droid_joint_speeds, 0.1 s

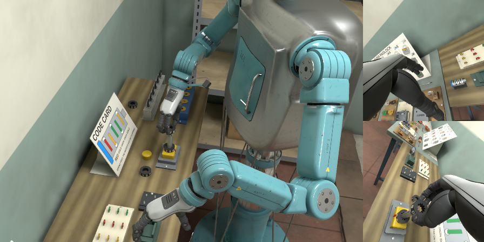R joints 18 33 -50 127 23 -72 18, 333 -70 944, 0 0 -100, 72 69 0, 33, tips 15 22 124, 21 70 126, 4 70 125. L joints 12 37 9 112 37 -84 6, 457 397 1029, 0 0 -100, -100 0 0, 96, tips 15 12 123, 21 -106 124, 4 -106 125. Torso joints 431. Base. Camera 589 965 1833, -21 -75 -63, -97 24 5

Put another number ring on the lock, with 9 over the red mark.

[-0.04, -0.02, -0.01, -0.05, -0.07, 0.04, 0.02, 0.81, 0.000, 0.000, 0.000, 0.000, 0.000, 0.000, 0.000, 0.000, 0.000, 0.00, 0.00, 0.00, -0.01, 0.00, 0.00, 0.00, 0.00, 0.000, 0.000, 0.000, 0.000, 0.000, 0.000, 0.000, 0.000, 0.000, 0.000, 0.000, 0.000, 0.00]
